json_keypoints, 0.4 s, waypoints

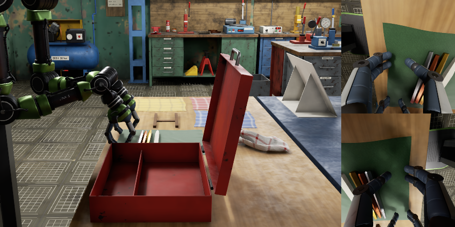R 450 -89 22, 0 0 -100, -100 1 0, 27, tips 0 -23 145, 12 21 146, -12 21 146. L 450 74 23, 0 0 -100, 100 0 0, 28, tips 0 23 145, 12 -22 147, -12 -22 146. Base. Camera 671 -1552 545, -2 96 -27, 100 2 0
{"right": {"points": [450.4, -88.2, 142.2, 474.0, -88.7, 22.2, 426.5, -88.4, 22.3], "thumb": [0.0, -23.2, 145.3], "index": [11.5, 21.4, 146.2], "middle": [-11.5, 21.4, 146.2]}, "left": {"points": [449.6, 73.8, 142.9, 473.6, 74.1, 23.0, 425.9, 74.1, 22.9], "thumb": [0.0, 23.0, 145.4], "index": [11.5, -21.8, 146.8], "middle": [-11.5, -21.7, 146.3]}, "base": [0.0, 0.0, 0.000]}

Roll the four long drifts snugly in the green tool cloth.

{"right": {"points": [450.4, -88.6, 136.1, 474.2, -89.1, 16.1, 426.2, -88.8, 16.1], "thumb": [0.0, -23.4, 145.4], "index": [11.5, 21.9, 146.1], "middle": [-11.5, 21.9, 146.1]}, "left": {"points": [449.2, 74.3, 135.8, 473.3, 74.6, 15.8, 425.5, 74.6, 15.8], "thumb": [0.0, 23.1, 145.3], "index": [11.5, -21.9, 146.8], "middle": [-11.5, -21.8, 146.3]}, "base": [0.0, 0.2, 0.000]}
